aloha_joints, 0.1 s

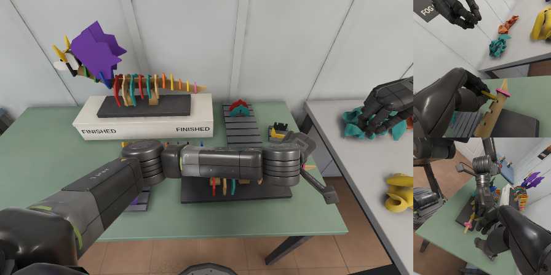R joints 102 49 -96 64 136 -95 -89, 494 -298 1067, -2 5 -100, -29 96 5, 13, tips 15 33 124, 24 61 126, 6 61 125, -10 40 66, -22 39 60. L joints 60 4 -77 101 9 -76 55, 463 -155 942, 36 -9 -93, -78 52 -35, 0, tips 16 -46 123, 26 -57 127, 5 -45 123, -10 -43 56, -22 -42 51. Torso joints 311. Base. Head 14 46. Camera 84 16 1400, 65 17 -74, 24 -97 -1
[1.047, 0.068, -1.347, 1.769, 0.160, -1.330, 0.952, 0.00, 0.016, -0.046, 0.123, 0.026, -0.057, 0.127, 0.005, -0.045, 0.123, -0.010, -0.043, 0.056, -0.022, -0.042, 0.051, 1.787, 0.860, -1.684, 1.119, 2.369, -1.658, -1.545, 0.13, 0.015, 0.033, 0.124, 0.024, 0.061, 0.126, 0.006, 0.061, 0.125, -0.010, 0.040, 0.066, -0.022, 0.039, 0.060, 0.311, 0.000, 0.000, 0.000, 0.240, 0.811]

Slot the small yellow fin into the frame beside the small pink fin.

[1.044, 0.070, -1.349, 1.767, 0.160, -1.323, 0.950, 0.00, 0.022, -0.059, 0.117, 0.021, -0.041, 0.120, 0.005, -0.043, 0.122, -0.010, -0.043, 0.056, -0.021, -0.042, 0.051, 1.788, 0.860, -1.684, 1.119, 2.369, -1.658, -1.545, 0.14, 0.015, 0.033, 0.124, 0.024, 0.061, 0.126, 0.006, 0.061, 0.125, -0.010, 0.040, 0.066, -0.021, 0.039, 0.059, 0.311, 0.000, 0.000, 0.000, 0.240, 0.811]
